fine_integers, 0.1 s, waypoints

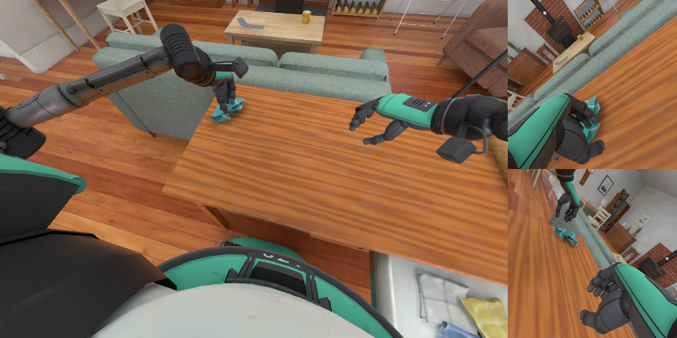R 463 -157 944, 17 20 -97, 62 74 26, 31, tips 15 24 125, 21 69 126, 4 70 126, -12 70 122, -27 72 109. L 508 216 922, -1 -1 -100, -100 0 1, 28, tips 15 -25 125, 21 -68 126, 4 -68 125, -13 -69 121, -28 -71 109. Base. Head 15 54. Camera 124 19 1276, 46 15 -88, 26 -97 -3
46259,-15672,94364,10388,28452,3772,3065,1490,2384,12464,2115,6941,12562,421,6957,12551,-1224,7038,12193,-2701,7221,10896,50824,21550,92150,22155,-22101,42,2806,1493,-2516,12465,2075,-6831,12570,401,-6813,12528,-1281,-6912,12116,-2758,-7072,10949,0,0,0,2627,9425

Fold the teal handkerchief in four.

46135,-15667,94443,10339,28455,3733,3026,1478,2388,12467,2117,6879,12514,419,6916,12507,-1226,7066,12195,-2703,7206,10896,50688,21547,92228,22167,-22112,65,2777,1508,-2483,12470,2073,-6837,12569,403,-6820,12525,-1279,-6918,12113,-2756,-7089,10950,713,141,-7,2491,9441
